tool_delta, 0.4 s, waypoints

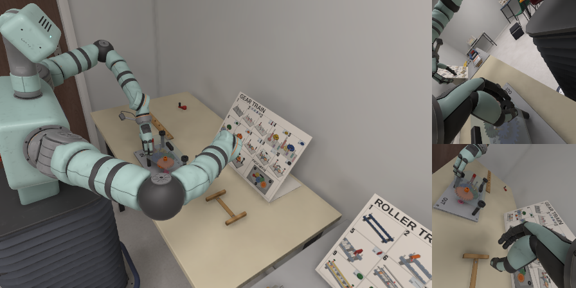R 50 639 726, 0 100 -1, 1 1 100, 28, tips 13 19 104, 20 59 105, 5 59 105. L -235 713 906, 0 100 1, -47 -1 88, 19, tips 18 -25 104, 21 -55 105, 6 -58 105. Base. Camera 807, 4 59 81, 100 -7 0

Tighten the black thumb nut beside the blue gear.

R499501501500500500501t500500500i500500500m500500500 L497500499501500509484t487480492i498508498m499512496 B500500500
